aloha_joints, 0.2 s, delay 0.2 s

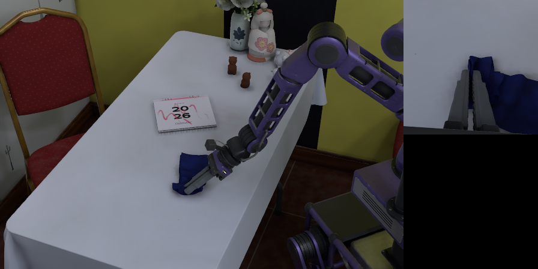R joints -58 49 0 108 149 29 15, 305 575 768, 16 75 -65, 98 -22 0, 5. Torso joints 45. Camera -931 1037 2003, 73 -30 -62, -39 -92 -1
[-1.008, 0.855, 0.008, 1.887, 2.594, 0.503, 0.261, 0.06, 0.045]

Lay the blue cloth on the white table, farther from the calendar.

[-1.014, 0.859, 0.016, 1.885, 2.591, 0.495, 0.265, 0.05, 0.044]
